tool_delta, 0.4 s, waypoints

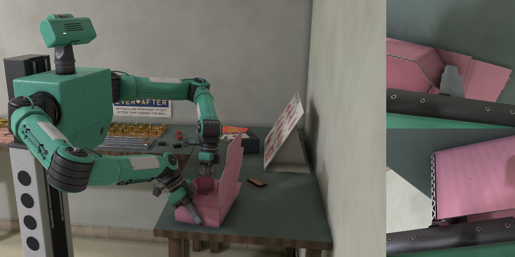R 12 690 1282, 55 81 -20, 33 0 94, 10. L 46 683 1548, -7 98 -19, 33 20 92, 0. Base. Camera 714, 0 29 96, 100 1 0

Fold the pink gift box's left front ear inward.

R505499510500498500499 L481438514500499500500 B500500500
